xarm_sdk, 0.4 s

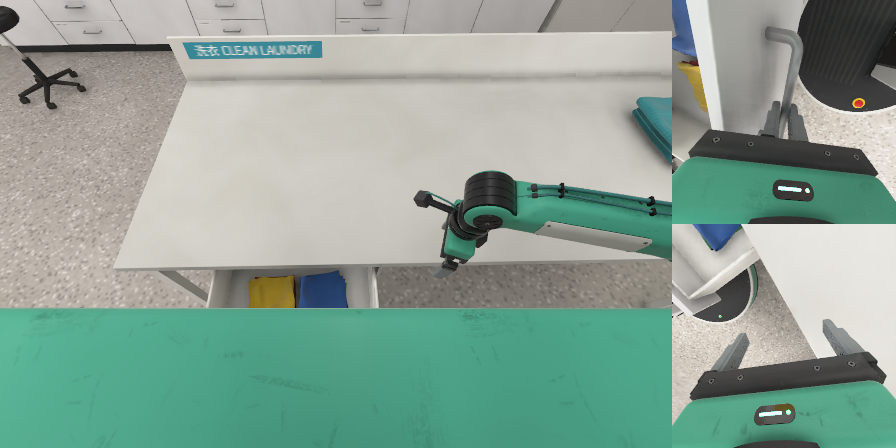R 381 -240 922, 6 0 -100, 94 -32 5, 110. L 123 126 703, 38 0 -92, -92 -2 -38, 12. Base. Head 0 60. Camera 119 0 1493, 50 0 -87, 0 -100 0
right.set_servo_cartesian([381.2, -239.6, 921.9, 176.9, -0.8, 71.1])
right.set_gripper_position(850)
left.set_servo_cartesian([122.6, 126.4, 703.4, -157.5, -0.1, -89.1])
left.set_gripper_position(93)
base.move(0.0, 0.0, 0.0)
head.move(0.0, 60.1)

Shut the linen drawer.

right.set_servo_cartesian([381.3, -240.0, 921.7, 177.0, -0.9, 71.1])
left.set_servo_cartesian([177.7, 126.6, 702.2, -149.9, 0.0, -89.4])
left.set_gripper_position(75)
base.move(0.1, -0.1, 0.0)
head.move(0.0, 59.9)
